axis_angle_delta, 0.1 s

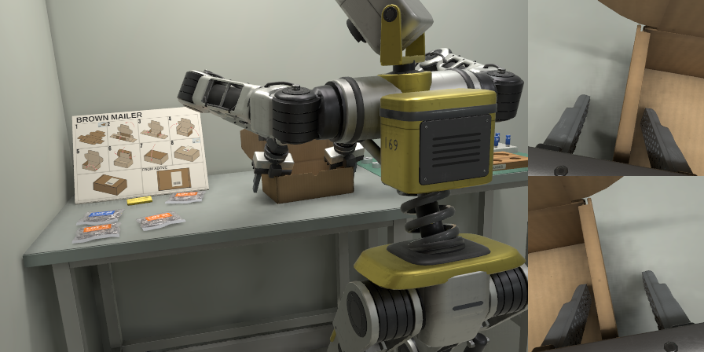R 527 -77 26, 48 -12 -87, 2 -99 15, 54. L 523 173 26, 48 15 -87, 2 -99 -16, 54. Base. Camera -792 494 386, 95 -23 -23, -25 -97 -7

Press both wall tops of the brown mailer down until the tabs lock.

right position: 0.1 -0.2 0.8; rotation: -0.46 -0.88 0.06 1.6
left position: 0.2 0.3 0.8; rotation: 0.52 -0.85 0.00 1.8
base: 0.0 0.0 0.0
